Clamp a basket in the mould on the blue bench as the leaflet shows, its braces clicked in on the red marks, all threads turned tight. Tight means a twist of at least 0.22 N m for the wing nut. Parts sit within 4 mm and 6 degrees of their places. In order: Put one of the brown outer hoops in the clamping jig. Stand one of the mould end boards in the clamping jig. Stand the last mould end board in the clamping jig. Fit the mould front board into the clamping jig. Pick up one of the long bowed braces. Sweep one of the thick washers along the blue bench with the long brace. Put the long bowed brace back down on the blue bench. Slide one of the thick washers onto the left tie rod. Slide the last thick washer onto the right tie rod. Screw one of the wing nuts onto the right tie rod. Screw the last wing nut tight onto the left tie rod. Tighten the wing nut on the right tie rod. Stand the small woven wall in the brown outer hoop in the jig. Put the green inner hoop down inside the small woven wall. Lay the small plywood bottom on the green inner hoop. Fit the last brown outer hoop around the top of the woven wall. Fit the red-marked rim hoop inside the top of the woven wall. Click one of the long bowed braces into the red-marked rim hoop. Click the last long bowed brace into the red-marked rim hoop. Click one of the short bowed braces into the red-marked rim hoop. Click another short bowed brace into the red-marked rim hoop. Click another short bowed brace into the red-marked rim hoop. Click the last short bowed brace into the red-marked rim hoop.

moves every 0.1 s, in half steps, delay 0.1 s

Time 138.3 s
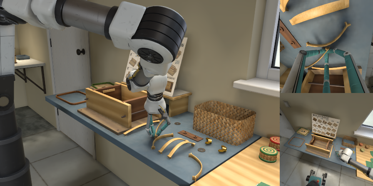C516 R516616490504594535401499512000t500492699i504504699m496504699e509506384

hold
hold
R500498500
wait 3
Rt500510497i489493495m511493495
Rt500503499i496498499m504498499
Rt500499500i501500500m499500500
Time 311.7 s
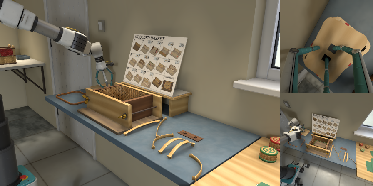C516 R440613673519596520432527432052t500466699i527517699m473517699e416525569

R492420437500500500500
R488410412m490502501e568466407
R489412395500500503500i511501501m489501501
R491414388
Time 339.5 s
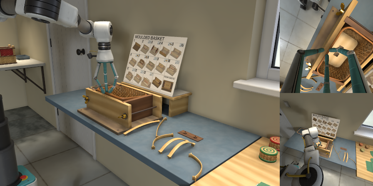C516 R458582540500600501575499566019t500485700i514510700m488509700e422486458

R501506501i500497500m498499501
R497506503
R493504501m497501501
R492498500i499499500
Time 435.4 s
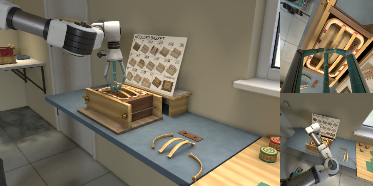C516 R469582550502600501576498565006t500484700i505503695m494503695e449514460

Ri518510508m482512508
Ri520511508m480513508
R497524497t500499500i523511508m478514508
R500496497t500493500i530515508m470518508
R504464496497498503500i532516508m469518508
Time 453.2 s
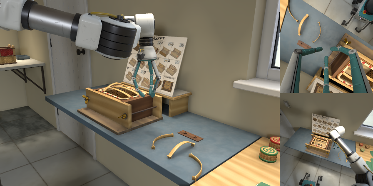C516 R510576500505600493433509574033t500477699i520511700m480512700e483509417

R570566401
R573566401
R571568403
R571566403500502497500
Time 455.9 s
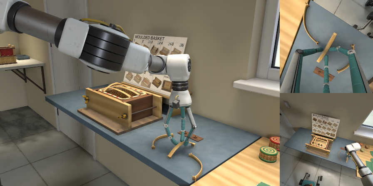C516 R539609460506600493434509574023t500482699i516509700m484509700e479514395

Rt500501500i495497500m505497500
Ri495497500m501499500
Rt500500499i494496499
Ri494496499m499500499
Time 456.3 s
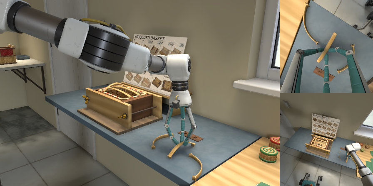C516 R539609460506600493434509574017t500483700i512507700m488507700e479514395

Rt500506499i496496498m507496498
Rt500507498m508495497
Rm506496498
Ri498496498m501497499
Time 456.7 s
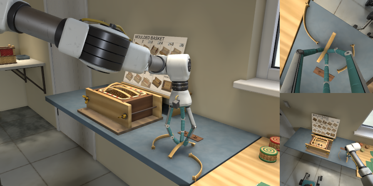C516 R539609460506600493434509574012t500483700i508506700m492506699e479514395

Rt500505499i498495498m500496500
hold
hold
R494482502
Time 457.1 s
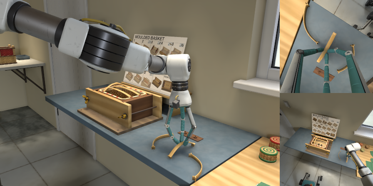C516 R539609460506600493434509574012t500482700i508506699m492506699e479514395

R489466509
R472446538
R453438568i499495499m500496499
R439432591
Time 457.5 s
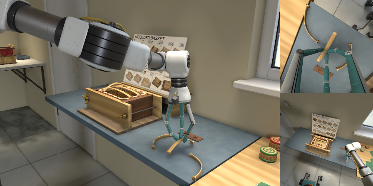C516 R538605462506600494434509574012t500482700i507505699m492506699e479513394

R434430601i496497498m504497498
R431428600
R431428600e509492556
R431428598
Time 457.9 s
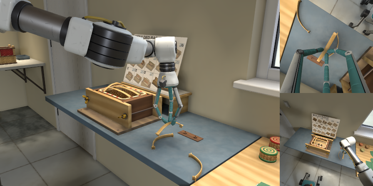C516 R528594478506600494434509574011t500482700i506506698m492506699e481513402

R430430599501500502500
R429432597
R427436599
R426442600
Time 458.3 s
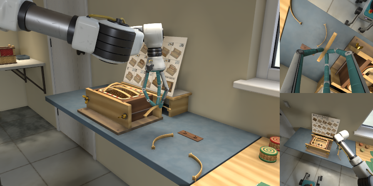C516 R518584493506600494434509574010t500483700i506506698m493506698e482511413

R423448603
R421458607
R422466608i498496499m502497499
R422478611e481496602
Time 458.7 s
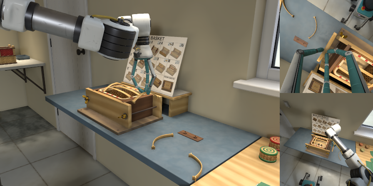C516 R504574513506600494434508575010t500483700i506506698m493506698e481511428

R422484611e476494606
R422490614
R422494614
R421502613
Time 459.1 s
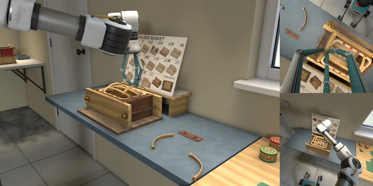C516 R491571532505600494434508575010t500483700i506506698m493506698e477510446

R421506610
R419514608502500499500
R424518601
R444516573
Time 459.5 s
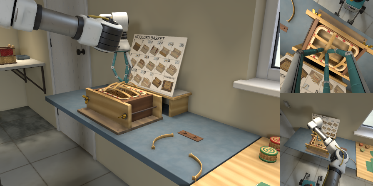C516 R478572551505600494434508574010t500483700i506506698m493506698e468511465

hold
hold
hold
hold
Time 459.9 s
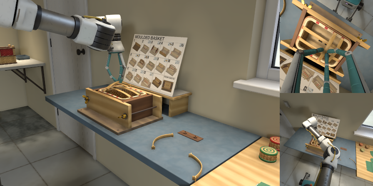C516 R471574561506600494434509575010t500483700i506506698m493506698e462511473

hold
hold
R496508501497500497500
R495520504495500494500
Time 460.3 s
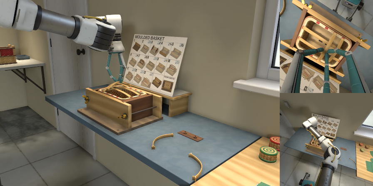C516 R471574561506600494434508575010t500483700i506506698m493506698e463511473

R495524504
R495520504
R497510500
hold
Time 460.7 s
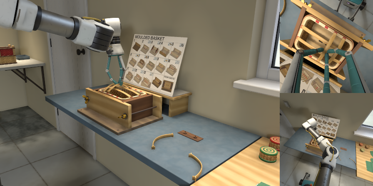C516 R471578561508599492434512574010t500483700i506506698m493506698e461512475

R497500500
hold
hold
hold
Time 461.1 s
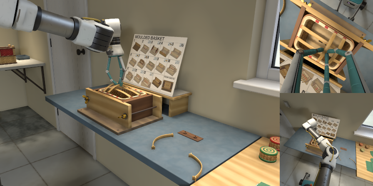C516 R471579561508599492434512574010t500483700i506506698m493506698e461512475

Rt500503499i499498499m501498499
Rt500501500i500500501m499500500
Rt500499500i501500500
Rt500498500i502501500m498501500
Rt500498500i502501499m498501500
Rt500497500i503501500m497502500
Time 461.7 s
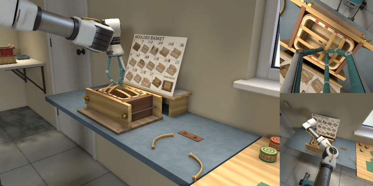C516 R471579561508599492434512574013t500481700i507507699m492507698e461512475

Rt500497500i508503501m493503501
Rt500499500i508503501m493503501
Rt500501500i507502501m494502501
hold
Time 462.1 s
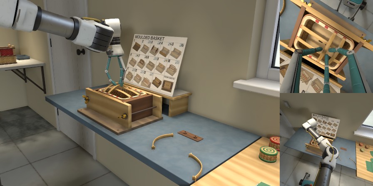C516 R471579561508599492434511574024t500478700i514509699m486510699e461512475

R497490500m498500500
R496476498t500501499
R503470492504502505500
R513478478512502514500e534498457
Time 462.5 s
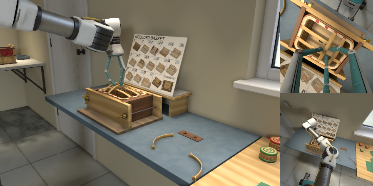C516 R471578561508599492434512574027t500479700i517510699m483510699e461512475

R519488473516502515500
R513496478
R505496490505500506500
hold
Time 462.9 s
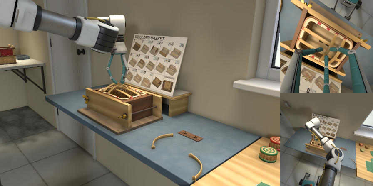C516 R474575558501600499434502576027t500480699i517510699m482510699e466512467

hold
R496498501
Rt500502500i498499500m502499500
R496504498t500504499i494497498m506497498
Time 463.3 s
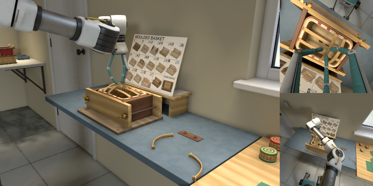C516 R474575558500600499434501575027t500480699i517510699m482510699e466512467

R497510497502500499500t500518494i476486490m524486490
R497516497t500502501i499500501m501499501
R496516498t500510497i487493496m512493496
R496518498t500493503i509506504m491506504
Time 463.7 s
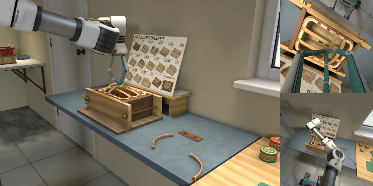C516 R474577558501600500434501575001t500491696i505502695m495502695e466513467

R495520497i508505503m493505503
R495524497i512508505m489508505
R495530497i513507505m489507505
Ri514508505m487508505
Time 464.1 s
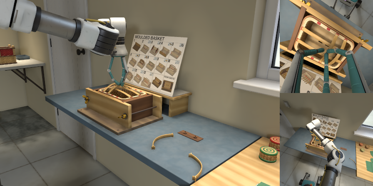C516 R474578558501600501434500575008t500485699i506504696m493504696e466514466

Ri516509506m486509506
R496530498i518510506m485509506
Ri519510507m483510507
Ri521511507m481511507
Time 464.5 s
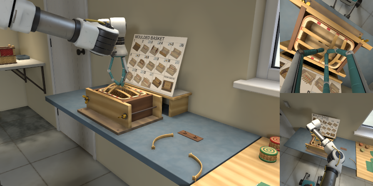C516 R474578558501600501434500575008t500484699i506505696m493505696e466514466

Ri522511508m480511508
R494510500t500495500i528514507m474514507
R494474500i530515507m473514507
R503446482497520500500i527514506m476514506
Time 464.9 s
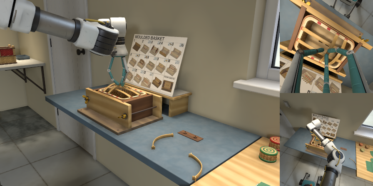C516 R474578558501600501434500576018t500483699i512507698m487508698e466514466

R516426449499558498500i508505501m488507502
R530428407500590500500i487494497m511494497e554480416
R540454382500608500500i482491496m516490496e558484390
R551484373501612502500i486492497m515491496e553496382
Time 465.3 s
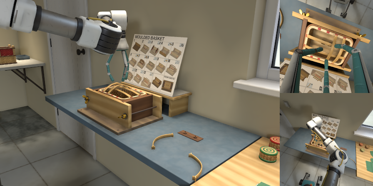C516 R476569551501600500456500590052t500479699i533518702m466519703e471512460

R553510373501612502500i493496499e539516381
R555528377501610502500
R556538382498608501500m501500500
R554548386498608501500m501500500
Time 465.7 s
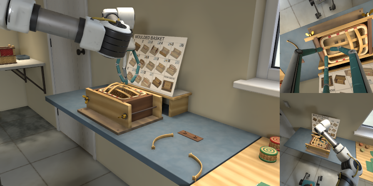C516 R486568530501600501520499598029t500479699i518511700m481511699e479513439

R554558389500608500500
R554564391500608500500
R554570394500608500500
R555574399500608500500e490520407
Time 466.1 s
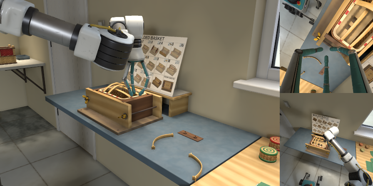C516 R496578510500600500575499566029t500479699i518510700m482511699e479519420

R555580401500608500500e488516414
R556582406500608500500e485516423
R560586410500610500500
R564590425500612500500
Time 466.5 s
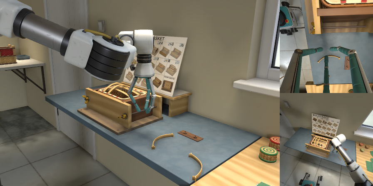C516 R504590495500600500599500516029t500479699i518510700m482511699e478522405

R570594441502612499500
R561580460500594497500
R537550478500558497500
hold
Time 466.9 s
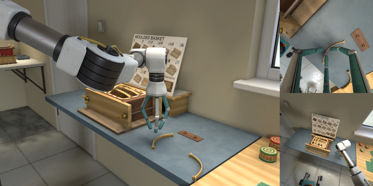C516 R517608482500600500585501447029t500479699i518510700m482511699e474527400

hold
hold
hold
R495520504498500501500
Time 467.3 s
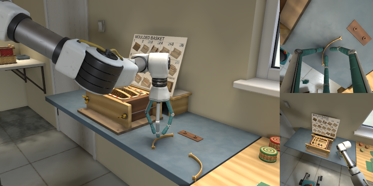C516 R519610481501600500578500438029t500479699i518510700m482511699e474528400

R494540505
R494542505
hold
hold
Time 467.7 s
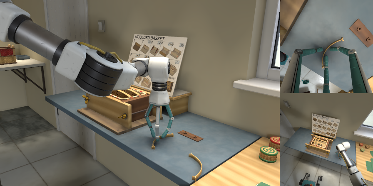C516 R519616482500600500578500438029t500479699i518510700m482511699e473531403

hold
hold
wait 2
Rt500504500i495497500m504498500
hold
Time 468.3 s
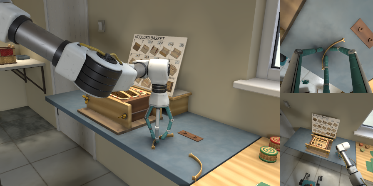C516 R519617482500600500578500438029t500479699i518510700m482511699e473531403

Rt500504500i495497500m504498500
Rt500504500i495497500m504498500
Rt500504500i495497500m504498500
Rt500504500i495497500m504498500
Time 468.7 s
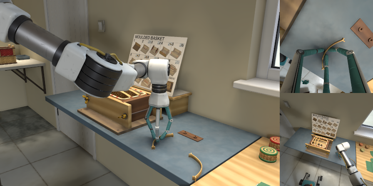C516 R519617482500600500578500438017t500484699i512507700m486508699e473531403

Rt500504500i495497500m504497500
Rt500504500i495497500m504497500
Rt500499500i495497499m504497500
Rt500499500i496497499m504497500
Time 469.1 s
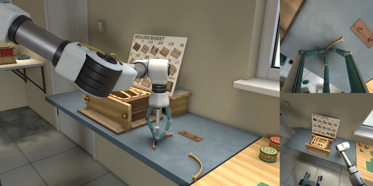C516 R519617482500600500578500438007t500488699i507504700m491506699e473531403

Rm504497500
Rm505497500
Rt500504499i495497498m505498498
Rt500508497i489494495m509495495
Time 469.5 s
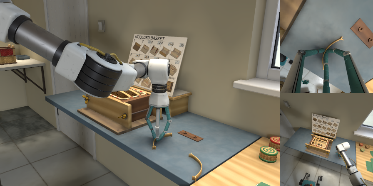C516 R519617482500600500578500438004t500487700i505502700m494503700e473531403

Rt500509497i488494495m510495495
Rt500509497i488494495m510494495
hold
hold
R497482500
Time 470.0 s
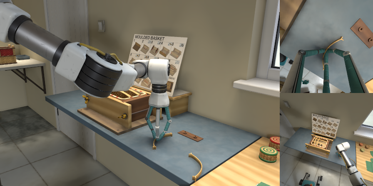C516 R519617482500600500578500438001t500489699i504502699m495503699e473531403

R497464503500498500500
R499436517503484495500
R501416534506464489500
R506402556511442482500
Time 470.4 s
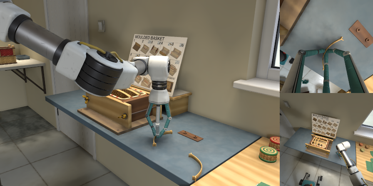C516 R519612483500600500580500440001t500489699i504502699m495503699e474530402

R507396571513426478500
R510396584510416472500
R510400590509410468500
R507408595507408462500
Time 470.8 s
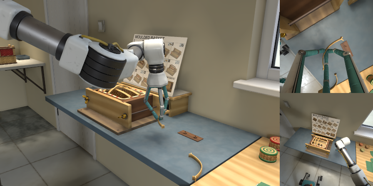C516 R521595494511599509596492474001t500489699i504502699m495503699e476525403

R505414597504406459500
R499422596500406455500
R494428593496406450500
R487434588492408448500e510480520
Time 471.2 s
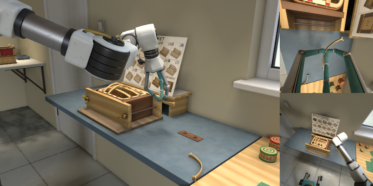C516 R524580511525594522591470527001t500489699i504502699m495503699e478521408

R481438581489410445500e509480516
R473442575487414442500e508482512
R466446570484416439500e505486509
R455450564479418436500e505488509
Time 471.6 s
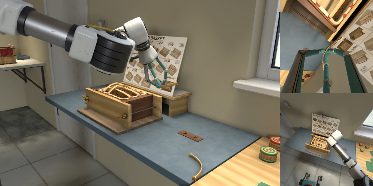C516 R523571525537587532558451566001t500489699i504502699m495503699e480518412

R447454558476420433500e504488507
R437458550473424430500
R429462544472428429500
R420466536468432427500
